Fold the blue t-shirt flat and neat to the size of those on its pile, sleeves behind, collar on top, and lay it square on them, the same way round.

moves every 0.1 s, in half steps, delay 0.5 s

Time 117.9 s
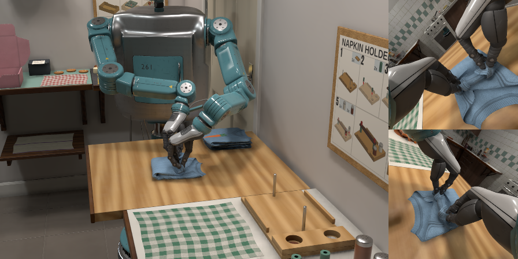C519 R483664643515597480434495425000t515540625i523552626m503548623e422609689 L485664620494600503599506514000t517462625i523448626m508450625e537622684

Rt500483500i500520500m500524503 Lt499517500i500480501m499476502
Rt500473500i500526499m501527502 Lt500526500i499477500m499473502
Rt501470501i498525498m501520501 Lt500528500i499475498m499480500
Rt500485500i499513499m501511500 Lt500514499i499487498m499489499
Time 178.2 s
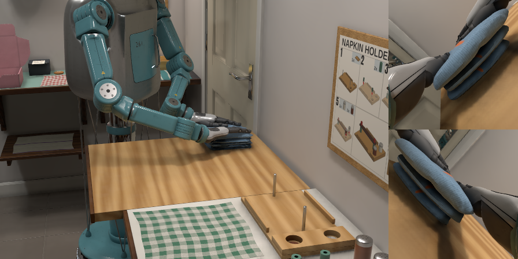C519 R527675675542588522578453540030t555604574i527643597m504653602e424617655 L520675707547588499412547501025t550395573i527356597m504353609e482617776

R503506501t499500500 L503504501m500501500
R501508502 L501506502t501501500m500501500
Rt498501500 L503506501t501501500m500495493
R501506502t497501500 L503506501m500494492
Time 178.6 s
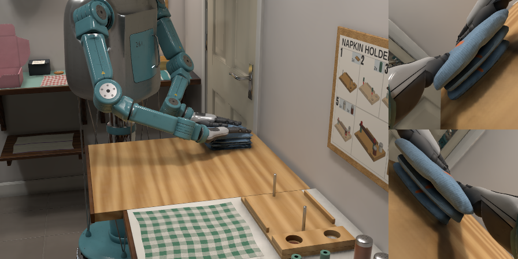C519 R527675675542588522579453540030t555604574i527643597m504653602e424617655 L520675707547588499412547501027t549394574i527356597m504348605e482617776

R503506501t497501500 Lm500494491
Rt497500500 Lm500495492
Rt498500501 Lm500499498
Rt497500501
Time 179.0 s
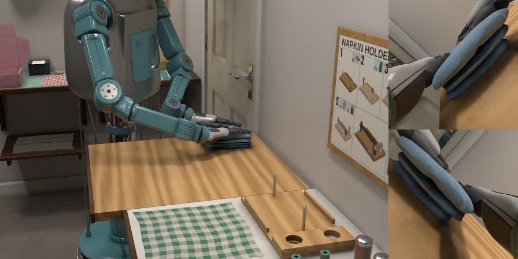C519 R527676675542588522578453540029t555604574i527643597m504653602e424617656 L520676707547588499412547501026t550395574i527356597m504352608e481617775

Rt499500501 Lm500501500
Lm500497495
Rt499500502 Lm500495494
Rt497500502 Lm500495493
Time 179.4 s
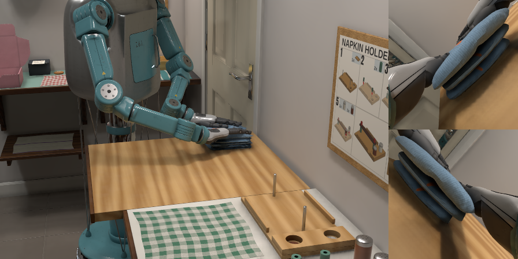C519 R527676675542588522578453540029t552605573i527643597m504653602e425617656 L520676707547588499412547501028t551395574i527356597m504348604e481617776

Rt498499502 Lt500500499
Lm500500499
Lm500501500
Rt498500501 Lm500501500
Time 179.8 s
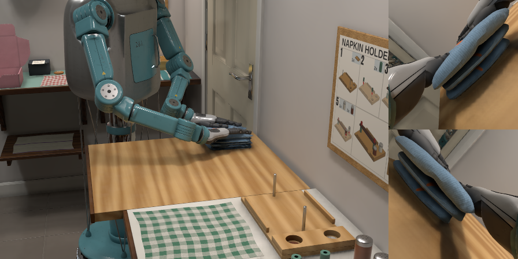C519 R527676675542588522578453540028t553605574i527643597m504653602e425617656 L520676707547588499412547501027t551395574i527356597m504349606e482617776

Rt499500500 Lt501500501m500496494
Lm500494492
Lm500494491
Lm500495493
Lt499500501m500500499
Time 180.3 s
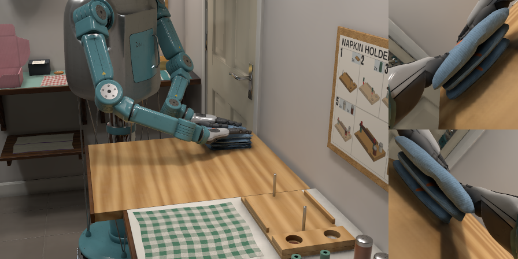C519 R527676675542588522578453540029t551604575i527643597m504653602e425617656 L520676707547588499412547501026t550395573i527356597m504351607e482617776

hold
R500502500 Lt500501501m500501500
R500500500 L501500502m500496495
R500496500 L501494502m500495493
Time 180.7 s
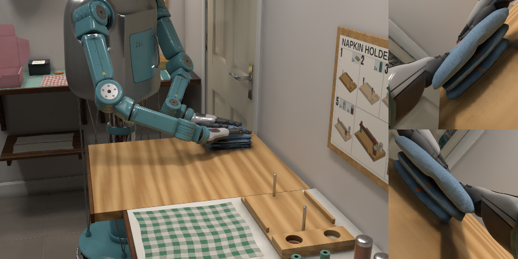C519 R527676675542588522578453540029t551605574i527643597m504653602e425617656 L520676707547588499412547501028t551395574i527356597m504348604e482617776

R501490502e497490485 L502490499t499500500m500495492
R501486502 L502486499t500500501m500500499
R500482500 L500482500t501500500e513494501
R500478500t502500500 L500480500t502500500m500501500e516492502
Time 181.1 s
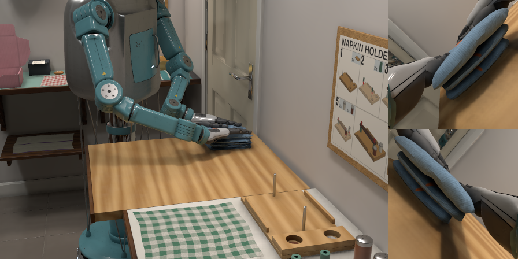C519 R527676675542588522578453540029t551605574i527643597m504653602e425617656 L520676707547588499412547501026t551395574i527356597m504351607e482617776

R500474500t504500500 L500478500t503500500m500495494
R500474500t504500500 L500476500t504501500
R500472500 L500472500
R500468500499500503500 L500470500501500502500
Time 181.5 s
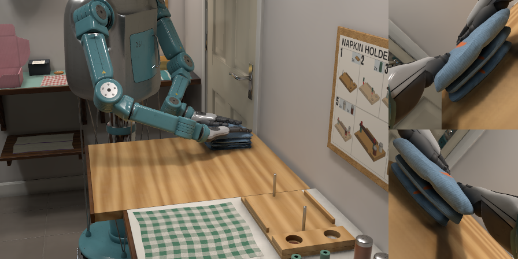C519 R527674676542588521579453540029t551604574i527643597m504653602e424615653 L520673707547588499412547501027t551395575i527356597m504350607e483617776

R501466502497500509500t501500500 L502466499498500508500m500501500
R501464502495498515500 L502464499498500516500
R502460499495498518500t501500500 L501462502499500520500m500501500
R500458500494500520500e529432460 L500460500500500522500m500495493e528486510
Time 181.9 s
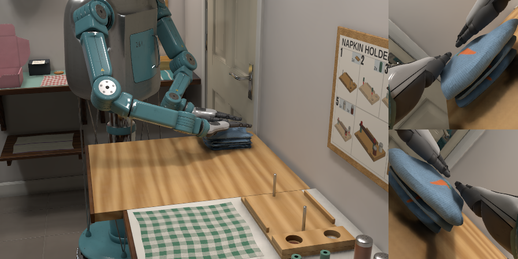C519 R527669676542588521579453540029t555604574i527643597m504653602e423612649 L520668707547588499412547501028t555396575i527356597m504349606e486616778

R497458499492500522500e525438469 L500458500497502521500e535478506
R497456499492500522500 L497456499497500521500e535474503
R496456500493500519500t499500500 L497456499499500520500
R496456500493500519500 L496456498499500520500
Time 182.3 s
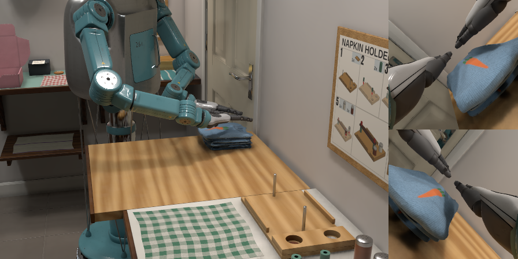C519 R527661676535592519581460542030t557604574i527643597m504653602e427601640 L520661707540592498408540501027t555396575i527356597m504353609e490615780

R496456498495500518500 L496456500499500520500
R497458499495500518500 L496458500499500517500
R496460500494500516500 L496462500500500514500m500501500
R496464500494500513500 L496464498500502514500m500497496
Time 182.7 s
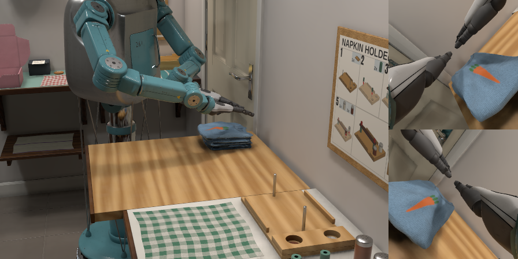C519 R526652675521597514586475544030t556604574i527643597m504653602e431590635 L519652707525597497403525501028t555396575i527356597m504350606e497610781

R496468500496500512500 L497468499499500513500
R497474499498500508500 L497474499499500510500
R498486501499500506500 L498486501
hold
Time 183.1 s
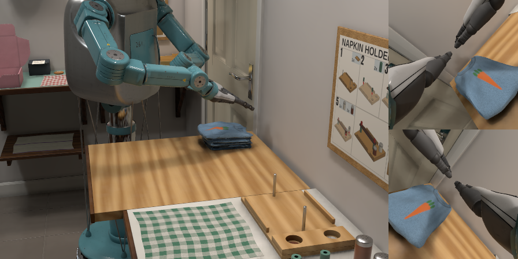C519 R525643675509599509589488545030t555604574i527643597m504653602e434585634 L517643707512599496401512501028t555396575i527356597m504350606e499608781

hold
hold
hold
hold
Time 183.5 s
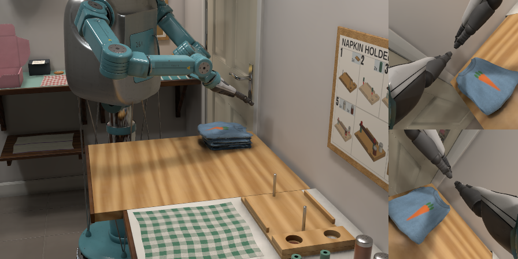C519 R524637675501600506589496545030t555604574i527643597m504653602e436582633 L517637707503600495400504501028t555396575i527356597m504350607e500607780

Lt507505502i499503504m500497496
Lt522527517i497513514m500503503
Lt518556535i496526522m500523515
Lt488581545i496527519m500537517
Lt442589532i497524513m500535511
Lt448560515i498514507
Lt464532500m500507501
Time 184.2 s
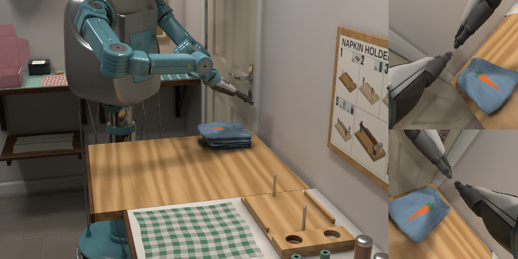C519 R524637675500600506589497545030t555604574i527643597m504653602e437582633 L516637707504600495400504501030t560399576i526358599m504350607e500607780

Lt487513497
Lt493505498
Rt506497502i500498503m500499501
Rt521476515i498488512m500491508 Lt498500500
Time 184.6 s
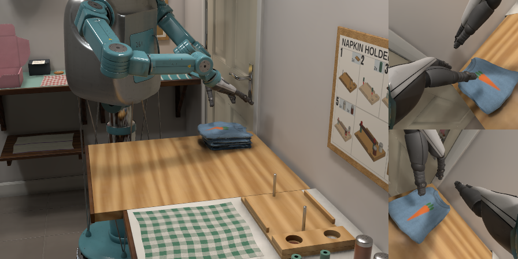C519 R524637675501600506589497545030t555604574i527643597m504653602e437582633 L516637707504600495400504501087t539492626i522390622m505390625e500607780

Rt519447533i496476520m500480516
Rt491421545i495468522m500467519
Rt447411534i497477514m500469514
Rt447436516i499486507m500475507
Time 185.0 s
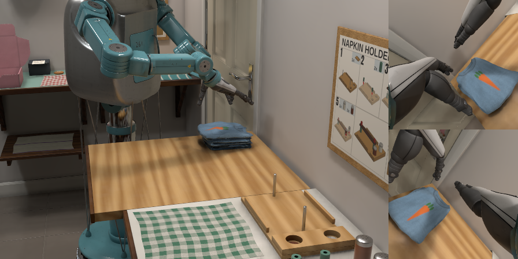C519 R524637675501600506589497545030t556604574i527643597m504653602e436582633 L516637707504600495400504501096t516512623i521394624m505393626e500607780

Rt465465501
Rt487485497i500497501
Rt494494498
Rt494498499
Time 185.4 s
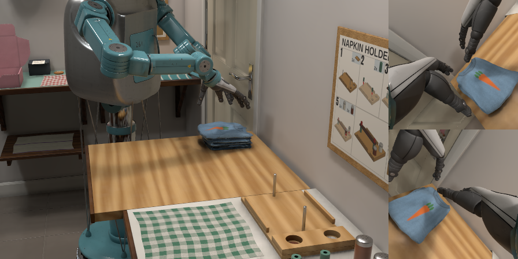C519 R524637675501600506589497545066t567539616i522615620m504625621e436582633 L516637707504600495400504501096t515512623i521394624m505393626e500607780

R492500498 L491500497
R478500495501500497500 L478500492499500498500e502494492
R466502491 L466502491e506488487
R460504490502500496500 L460502490501500497500e504484483
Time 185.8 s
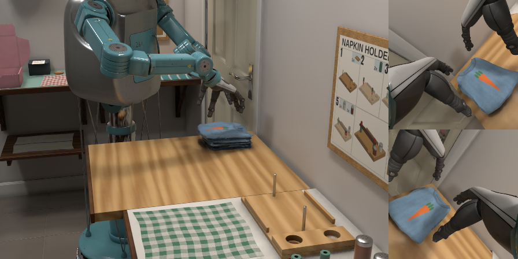C519 R524637675501600506589497545096t520489624i522606624m505607625e437582633 L516637707504600495400504501096t515512623i521394624m505393626e500607780

R459504491 L457504489501500497500e501486480
R453506490 L455506489500500496500e498486478
R450508489502500496500 L452508488e495488474
R450510489 L449508488501500497500e498480471
